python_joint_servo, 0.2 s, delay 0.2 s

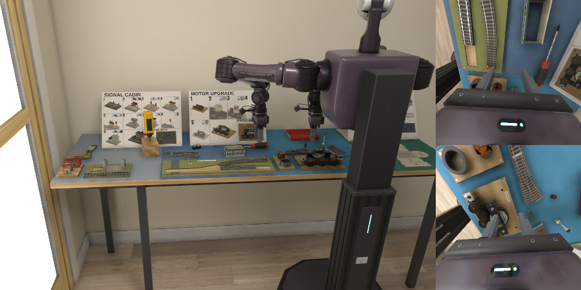R joints 95 1 -111 99 -68 1 -68, 360 60 116, 0 -1 -100, 97 -25 0, 43. L joints 95 72 -115 116 -71 -7 45, 382 326 113, -1 -1 -100, 100 4 -1, 59. Torso joints 792. Base. Camera -1256 697 792, 91 -10 -40, -10 -100 1
right.servo_j([1.649, 0.011, -1.945, 1.732, -1.192, 0.017, -1.181])
right.gripper.move(0.043)
left.servo_j([1.662, 1.257, -2.003, 2.023, -1.246, -0.117, 0.777])
left.gripper.move(0.059)
torso.move(0.792)
base.move(0.000, 0.000, 0.000)

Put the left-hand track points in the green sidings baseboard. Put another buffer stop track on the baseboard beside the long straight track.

right.servo_j([1.650, 0.012, -1.945, 1.733, -1.192, 0.017, -1.182])
left.servo_j([1.663, 1.256, -2.002, 2.024, -1.246, -0.117, 0.778])
base.move(0.000, -0.001, -0.001)
